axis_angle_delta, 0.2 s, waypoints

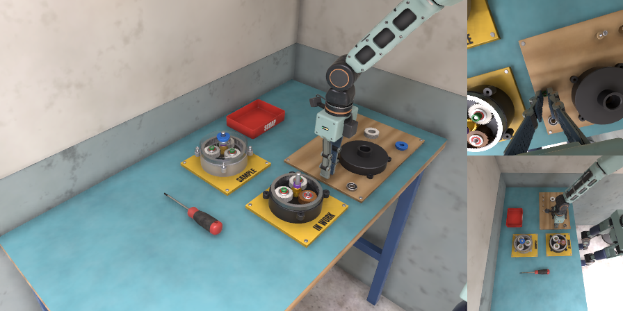R 501 -63 893, 0 0 -100, 0 -100 0, 13. Base. Camera 83 720 1583, 56 -57 -60, -72 -70 -1

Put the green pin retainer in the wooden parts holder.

position: -0.1 0.1 -0.5; rotation: 0.54 -0.49 -0.69 0.1; gripper: 2.6
base: 0.0 0.0 0.0
